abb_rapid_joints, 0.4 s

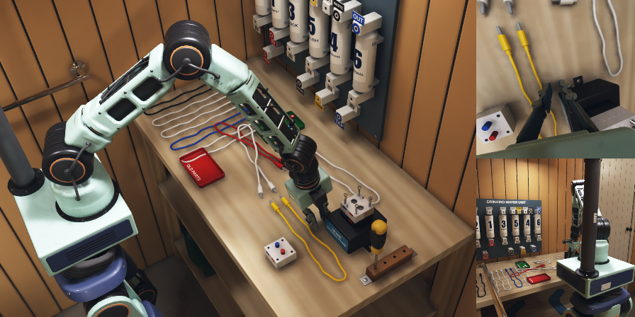R joints 21 49 -9 101 32 23 35, 531 -232 876, 21 0 -98, 98 0 21, 20. Torso joints 444. Base. Camera -32 -977 2037, 31 64 -70, 86 -50 -9
MoveAbsJ [21.2,48.5,-8.6,101.1,32.0,22.9,35.2], vmax, fine, tool0;
g_MoveTo 20.4;
Set_torso [443.7];
Set_base [0.0,0.0,0.0];

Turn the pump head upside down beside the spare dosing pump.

MoveAbsJ [22.5,47.4,-7.6,103.5,32.3,21.5,33.7], vmax, fine, tool0;
Set_base [0.0,-0.2,0.0];
